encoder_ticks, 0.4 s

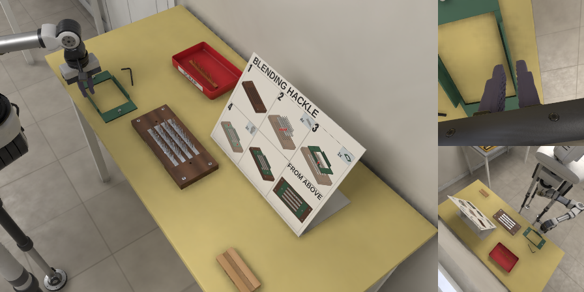R joints -103 93 84 128 84 94 65, 531 240 60, 0 1 -100, -100 0 0, 15. Torso joints 557. Base. Camera 298 -818 1008, 37 51 -78, 81 -58 0
871,3105,2999,3504,3006,3112,2789,15,557,0,0,2048

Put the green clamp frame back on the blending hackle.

874,3096,3018,3504,3023,3104,2788,12,557,0,0,2048
